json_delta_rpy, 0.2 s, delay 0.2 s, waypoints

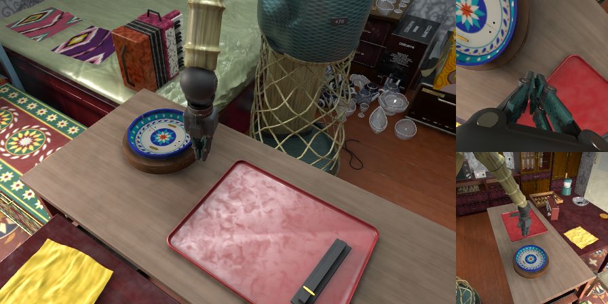R 624 -508 113, 1 0 -100, 37 93 0, 5. Camera 1304 -523 829, -68 9 -73, 12 99 1

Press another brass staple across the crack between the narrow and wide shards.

{"arm": {"position": {"x": -43.1, "y": -28.2, "z": 0.6}, "rotation": {"roll": 0.0, "pitch": 0.0, "yaw": -6.5}, "grip": 0.00}}
